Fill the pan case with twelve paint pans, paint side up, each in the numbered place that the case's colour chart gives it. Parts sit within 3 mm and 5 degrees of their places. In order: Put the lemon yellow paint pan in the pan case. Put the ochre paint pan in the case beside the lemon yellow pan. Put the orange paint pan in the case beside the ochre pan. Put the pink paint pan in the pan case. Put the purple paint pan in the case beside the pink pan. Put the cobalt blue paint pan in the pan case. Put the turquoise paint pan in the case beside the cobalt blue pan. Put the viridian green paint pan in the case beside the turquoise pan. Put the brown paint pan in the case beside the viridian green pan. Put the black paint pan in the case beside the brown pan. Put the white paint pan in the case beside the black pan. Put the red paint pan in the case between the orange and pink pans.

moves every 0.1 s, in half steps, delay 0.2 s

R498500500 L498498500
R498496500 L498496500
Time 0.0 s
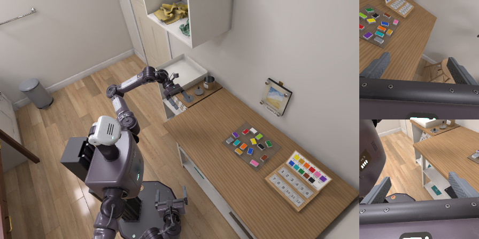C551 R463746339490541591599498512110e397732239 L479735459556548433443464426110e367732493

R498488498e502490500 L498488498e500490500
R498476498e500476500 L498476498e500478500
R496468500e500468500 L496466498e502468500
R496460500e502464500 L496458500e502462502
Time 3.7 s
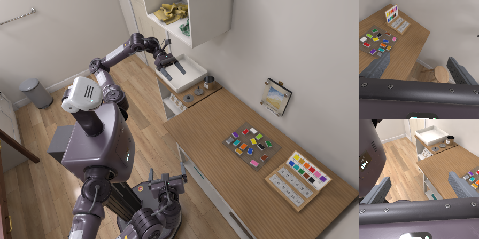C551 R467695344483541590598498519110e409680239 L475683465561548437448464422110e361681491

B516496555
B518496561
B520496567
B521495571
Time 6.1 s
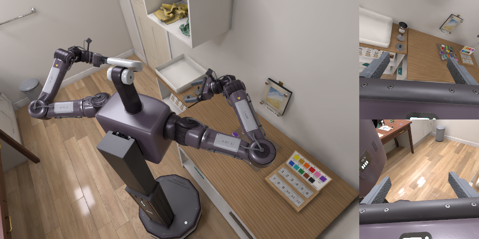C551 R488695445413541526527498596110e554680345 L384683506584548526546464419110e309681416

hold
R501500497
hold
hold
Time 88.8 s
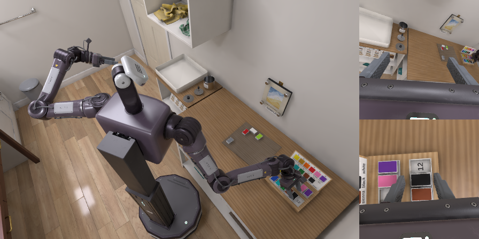C551 R621802351535583457422500437054e517747347 L384683506584548526546464419110e309681417

R470486615500454500500
R469494623500454500500e481508504
R469500625500452500500e489508506
R470500626500452500500e497506507
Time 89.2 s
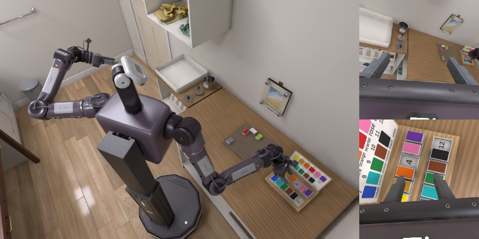C551 R615799376548583470447500415054e512749346 L384683506584548526546464419110e309681417

R469500625500454500500e503504510
R466498626501454498500
R466498626501452498500
R466498626502452501500
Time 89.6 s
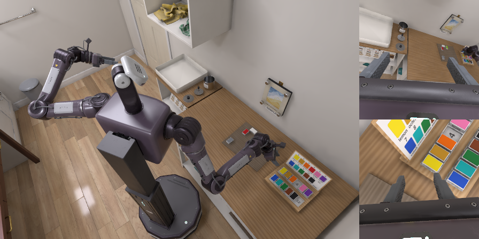C551 R608799404556582488480499402054e513749347 L384683506584548526546464419110e309681417

R466500626502452501500
R466500626502452501500e517508539
R464502626500452500500e517508545
R463502623502454501500e517506550
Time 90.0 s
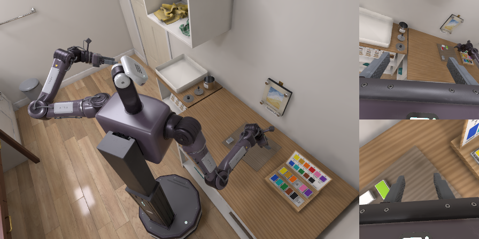C551 R601799432556582509517500401054e517750354 L384683506584548526546464419110e309681417

R466504611502454501500e516504547
R470508594503456499500e514502542
R478514567502466501500
R487514538500480500500
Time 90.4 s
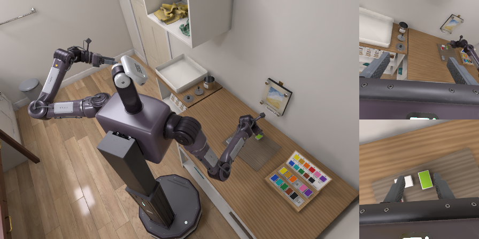C551 R594800457550582528549500413054e521751364 L384683506584548526546464419110e309681417

R493508517500490500500
hold
hold
R501500496
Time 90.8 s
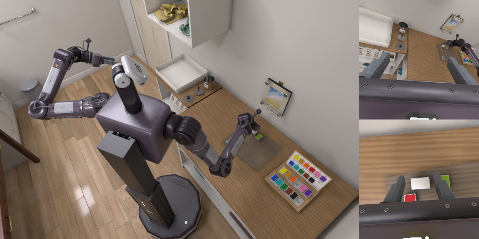C551 R592802463547582533558500419054e522751367 L384683506584548526546464419110e309681416

R501504496
R501524498
R501546498
R501548498
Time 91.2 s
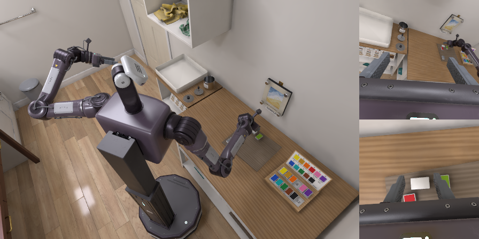C551 R592804463547582533558500418054e522750367 L384683506584548526546464419110e309681417

R501536498500500500486
R499518497
R499506497
hold
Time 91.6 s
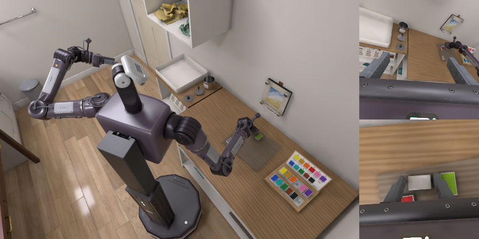C551 R592813463547582533558500418054e523750367 L384683506584548526546464419110e309681417

hold
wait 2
R501498498502500501495
hold
hold
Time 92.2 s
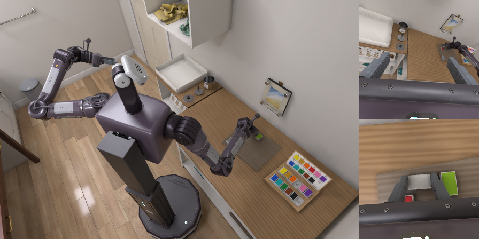C551 R592813463547582533558500418044e523750367 L384683506584548526546464419110e309681417

hold
R499480497e496502500
R500462496e495502496
R505454482500508500500e495502490
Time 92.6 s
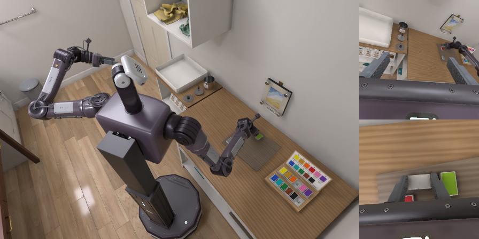C551 R592811462546582533558501418044e523750367 L384683506584548526546464419110e309681416

R513456460498518499500e492502482
R523464430500528500500e486502469
R530474400500538500500e481500456
R537486383500542500500e479498453
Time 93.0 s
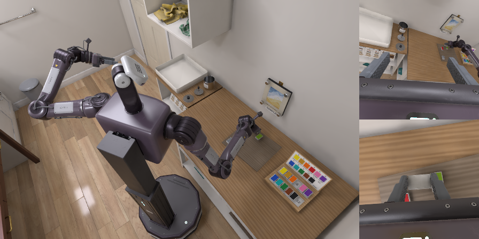C551 R595802454550582527547500412044e520751362 L384683506584548526546464419110e309681417

R539494378500544500500e479494455
R538498375498544499500e479494460
R538498375498544499500
R538500373500544500500
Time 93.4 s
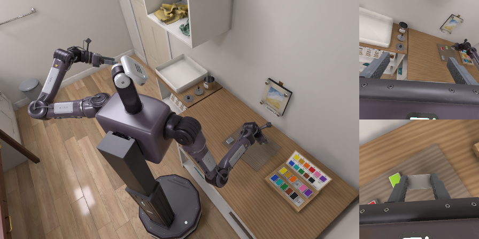C551 R603800428556582510516500401044e515750353 L384683506584548526546464419110e309681417

R537500373500544500500
R536500374498544499500
R536498374498542499500
R536498374500542500500
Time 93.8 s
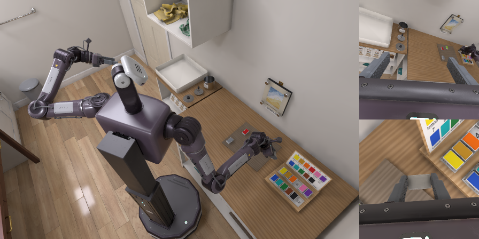C551 R611800400556582490483500401044e512749347 L384683506584548526546464419110e309681417

R533500376500544500500
R533498376498544499500e507498498
R533498376498542499500
R532500379500544500500
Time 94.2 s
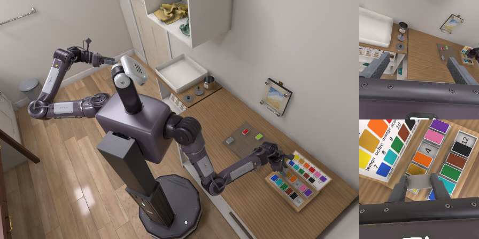C551 R619800373550582473452500412044e512749345 L384683506584548526546464419110e309681417

R529502387500544500500
R522508404500540500500
R517512423498534499500
R512516447499526497500
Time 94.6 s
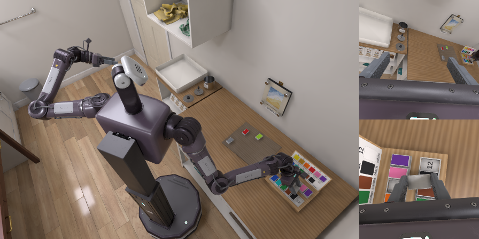C551 R625802349538582458427500432044e518746346 L384683506584548526546464419110e309681417

R505522470501516498500
R501524486500506500500
R500522496
R498518499
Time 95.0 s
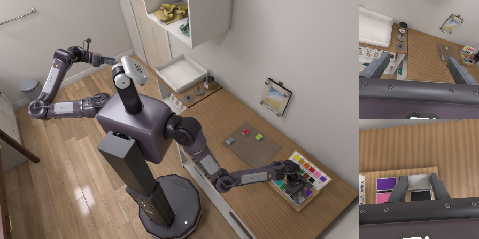C551 R627806341533582453418500443044e522745348 L384683506584548526546464419110e309681417

R497514501
R498508499
hold
hold
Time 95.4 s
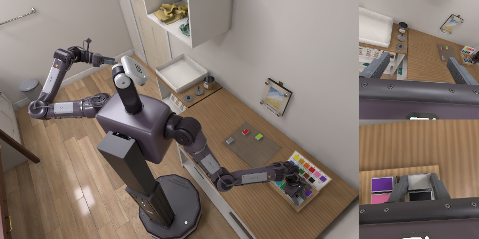C551 R627810341533582453418500442044e522745348 L384683506584548526546464419110e309681417

hold
R498500499500500500510
hold
hold
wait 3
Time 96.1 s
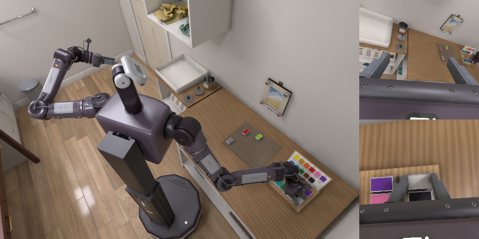C551 R627810341533582453418500442053e523745348 L384683506584548526546464419110e309681417

R499490497
R499474497
R495464507
R489460524
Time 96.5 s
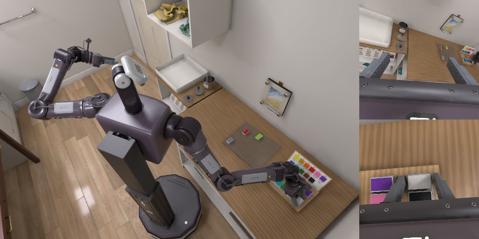C551 R627809341533582453418500442054e522745348 L384683506584548526546464419110e309681417

R479462548
R468470578500498500500
R456482601
R453490610500498500500
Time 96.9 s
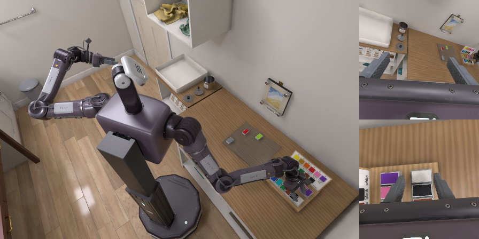C551 R624800349533582453418500442054e520746347 L384683506584548526546464419110e309681417

R451494614
R451498614502498501500
R453500615502496501500
R453500615
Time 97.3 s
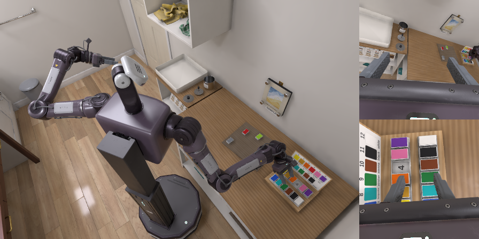C551 R613799373534582454419500441054e520747349 L384683506584548526546464419110e309681417

R451500616
R451500614500498500500
R453498615
R453498615501498503500
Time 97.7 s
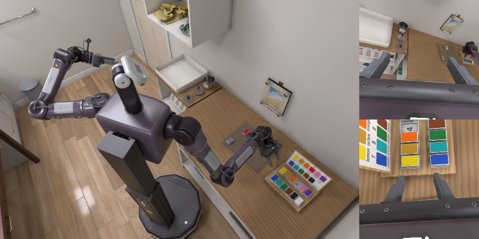C551 R603799399535582454421500439054e525747358 L384683506584548526546464419110e309681417

R451500614501496503500
R451500614
R451500614502498501500
R451502614502498501500
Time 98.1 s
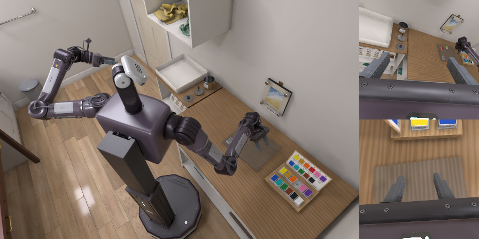C551 R592799425536582455422499437054e529747373 L384683506584548526546464419110e309681417

R454504609502498501500
R461506596502496501500
R469510574
R479514548
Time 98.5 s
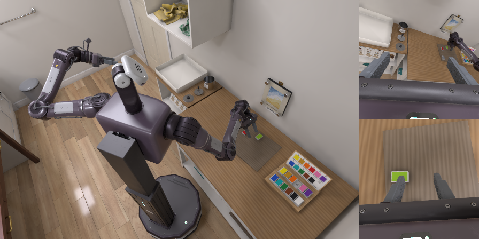C551 R582799450536582456423500436054e529745392 L384683506584548526546464419110e309681416

R489512524
hold
R501502498
hold
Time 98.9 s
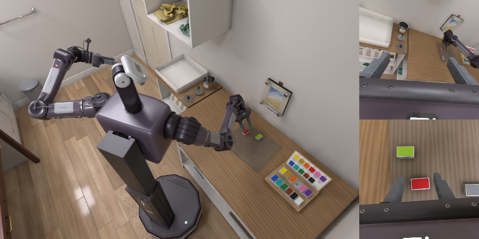C551 R578802459536582456424499436054e528744399 L384683506584548526546464419110e309681416

hold
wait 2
R503498497
hold
hold
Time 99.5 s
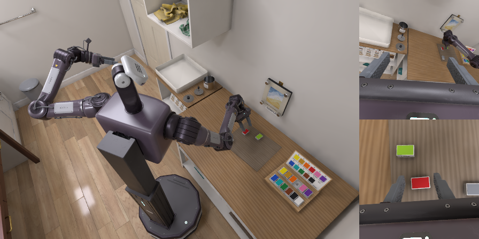C551 R578802459536582457424500435054e528744399 L384683506584548526546464419110e309681416

hold
R500526496
R500548496
R500548496
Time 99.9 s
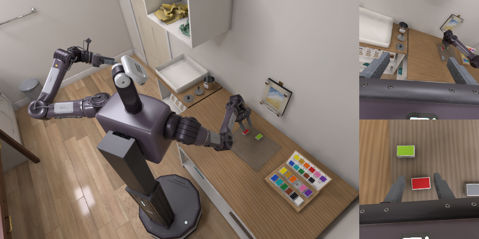C551 R579804459536582457424500436054e527744399 L384683506584548526546464419110e309681416

R500536500500500500486
R499520497
R499506497
hold
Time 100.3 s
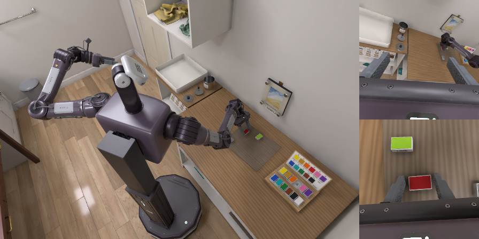C551 R579813459536582456423499436050e526744402 L384683506584548526546464419110e309681416

hold
hold
R501500498502500501495
hold
hold
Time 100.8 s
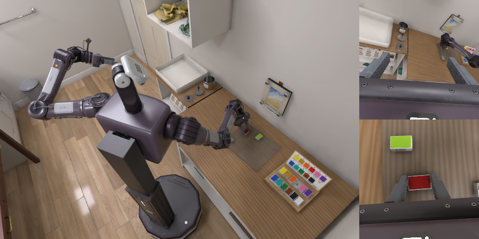C551 R578813459536582456423500436044e526745401 L384683506584548526546464419110e309681416

R501482498
R502464494
R508454479
R515454461
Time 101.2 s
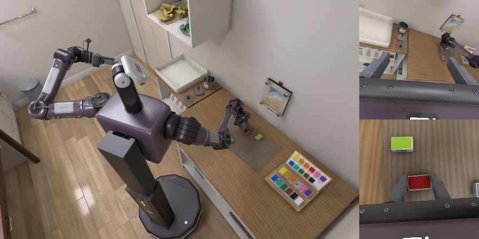C551 R579809459536583457424500436044e526745400 L384683506584548526546464419110e309681416

R529464432498502499500
R541474406498504499500
R549484390500504500500
R553494385
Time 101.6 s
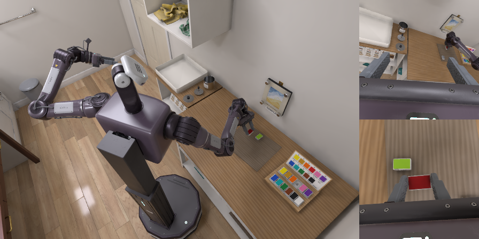C551 R584801445536582456423500437044e529747386 L384683506584548525545464419110e309681416

R557498385500502500500
R559498388
R559498388498504499500
R560500388
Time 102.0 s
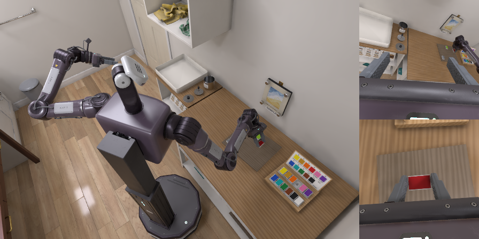C551 R597800421535583456422500438044e528748369 L384683506584548526546464419110e309681416

R564498392501502498500
R564498392501502498500
R565500392500504500500
R567500395e504494489
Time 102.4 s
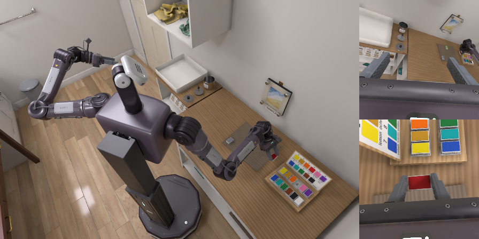C551 R611800397534583455420500439044e526747359 L384683506584548526546464419110e309681417

R567500399498502499500
R565502405499502497500
R556506421501502498500
R543514439500502500500
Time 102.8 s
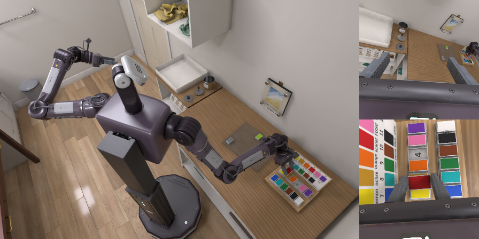C551 R626801374533582454419500441044e528745357 L384683506584548526546464419110e309681417

R529518460
R518520477
R507522488
R501522496
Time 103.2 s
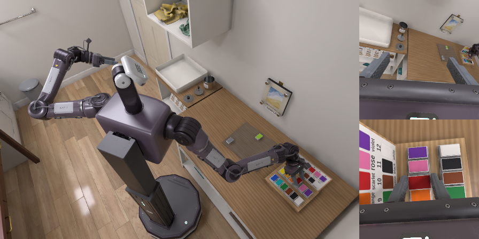C551 R633805365532583454418500442044e532742359 L384683506584548526546464419110e309681417

R498518499
R498514499500502500510
R498508499
R499506497
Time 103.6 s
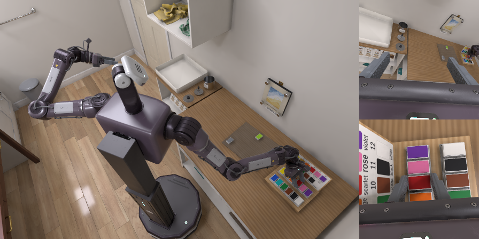C551 R633809364532582454418500442044e533742360 L384683506584548526546464419110e309681417

hold
hold
hold
hold
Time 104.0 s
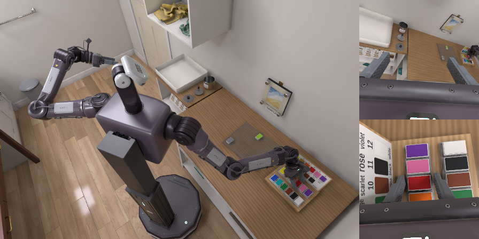C551 R633810364532582453418499443054e533742360 L384683506584548526546464419110e309681417

hold
hold
hold
R498498499
hold
R496498500
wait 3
R499482497
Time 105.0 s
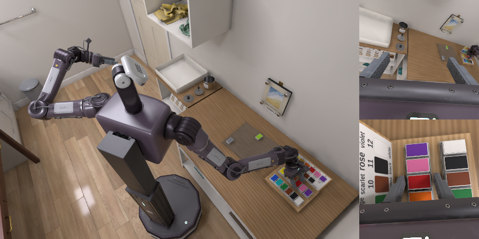C551 R633810364532582453418500443054e533742360 L384683506584548526546464419110e309681417

R498466499501500498526
R490456503
R478452507
R463448513
R449448521
